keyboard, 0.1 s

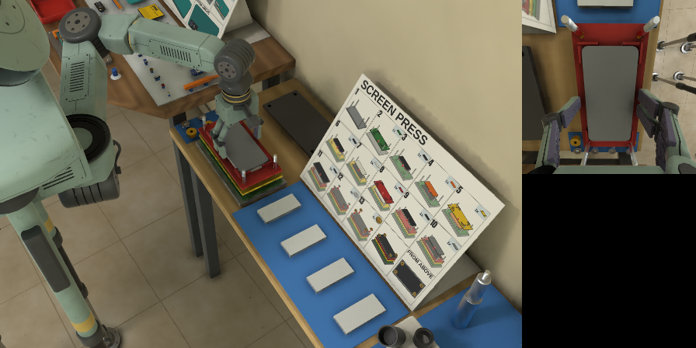R -60 1019 949, 0 100 0, -86 0 -51, 89. Camera 1099, -1 77 64, 100 1 0

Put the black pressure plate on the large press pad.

> d11 r6 w10
